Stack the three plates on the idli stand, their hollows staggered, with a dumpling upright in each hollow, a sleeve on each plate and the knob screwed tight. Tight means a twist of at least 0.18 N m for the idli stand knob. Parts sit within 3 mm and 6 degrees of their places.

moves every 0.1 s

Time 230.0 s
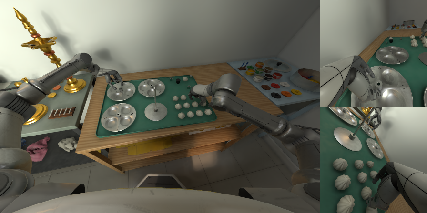C551 R560621357518597519427500568027t514521634i517581635m507547581r489543572e638596281 L434621392532591475438500421023t514476634i516423635m507453580r489457571e377573301

L502502498
L504505497
L505510496e502503501
L505511496
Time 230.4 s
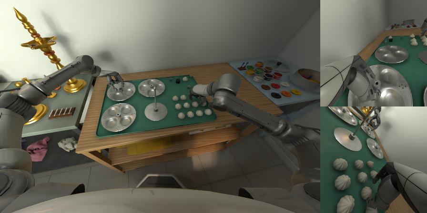C551 R560621357518597519427500568027t514521634i517581635m507547581r489543572e638596281 L436624391532591475438500421023t514476634i516423635m507453580r489457571e377574301

L504509496
L503506497
hold
hold
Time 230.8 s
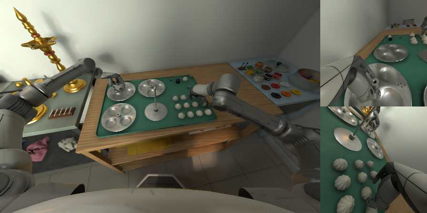C551 R560621357518597519427500568027t514521634i517581635m507547581r489543572e638596281 L437627391532591475438500421023t514477634i516423635m507453580r489457571e377575301

Lt500498500i500502500
Lt501494500i500505500
Lt501491500i500508500
Lt502489500i501510500
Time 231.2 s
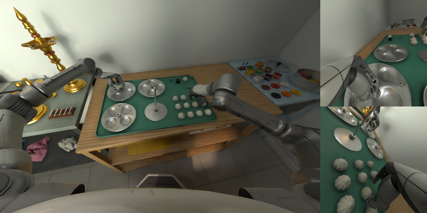C551 R560621357518597519427500568027t514521634i517581635m507547581r489543572e638596281 L437627391532591475438500421017t515474635i516428636m507453580r489457571e377575301

Lt501494499i501504499m500500499
Lt501491497i501509497m500500497r500500497
Lt501489496i502512496m500500496
Lt500494498i501507498r500500497
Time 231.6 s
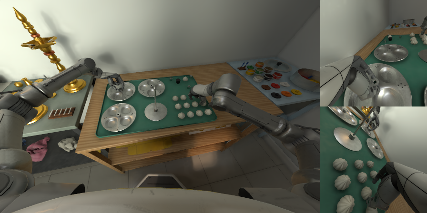C551 R560621357518597519427500568027t514521634i517581635m507547581r489543572e638596281 L437627390532591475438500421008t516466633i517432635m507453577r489457568e378575301

Lt499499500i500502500m500500497r500500497
Lm500500497r500500497
Lt500497499i500504499m500500497r500500497
Lt500495499i500505499m500500497r500499497
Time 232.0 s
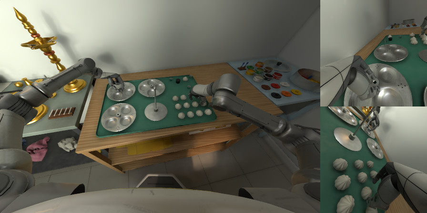C551 R560621357518597519427500568027t514521634i517581635m507547581r489543572e638596281 L437627391532591475438500421009t516467633i517431635m507453574r489457565e377575301

Lt500495499m500500497
Lt500496500r500499499
L501495498i501505499r500499499
L503489496t500495499i501506499
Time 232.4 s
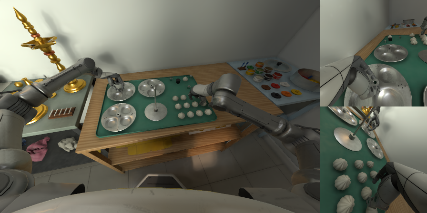C551 R560621357518597519427500568027t514521634i517581635m507547581r489543572e638596281 L437626390532591475438500421009t516468634i517432635m507453571r489455563e377575301

L506478493500501500500t500494499
L510468490500503500500
L516460486500504500500t500496499i500504499m500499499
L522455483500505500500t500496499i500505499r500499499
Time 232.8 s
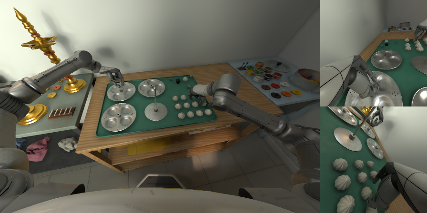C551 R560621357518597519427500568027t514521634i517581635m507547581r489543572e638596281 L442613386531591474435500424000t517461633i517438634m507452570r489455562e375570300

L527453480500505500500t499504501i499496501m500501510r500502509
L530454477500506500500t499499500i500501500m500501509r500502508e499478504
L532455476500506500500t499504501i499496501m500500505r500501506
L529463478500505500500m500500502r500500502
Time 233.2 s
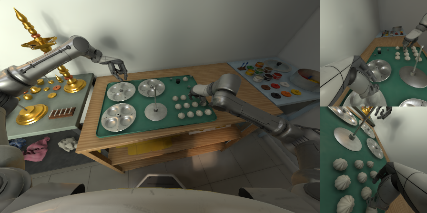C551 R560621357518597519427500568027t514521634i517581635m507547581r489543572e638596281 L454595377528592472430500429002t516463633i517436635m507453578r489456570e374561300

L517480487499503499500m500500502
Lt500501501
Lr500500501
L499499500500500500500
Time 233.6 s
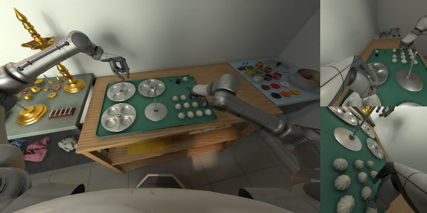C551 R560621357518597519427500568027t514521634i517581635m507547581r489543572e638596281 L456592375529591471428500430005t516465634i517435635m507453580r489457571e374559301

L500499499
hold
L500499499
hold
